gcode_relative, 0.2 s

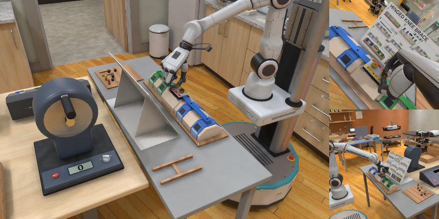R 555 -56 90, 0 1 -100, 95 31 0, 7, tips 24 46 154, 25 85 156, 9 64 89, -15 61 79, -31 59 72. Base. Camera 1107 1013 825, -34 -73 -59, -91 41 2

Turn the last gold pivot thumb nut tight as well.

G91 G1 X-1.5 Y-0.7 Z0.8 A-0.2 B0.0 C-8.0 S0.0
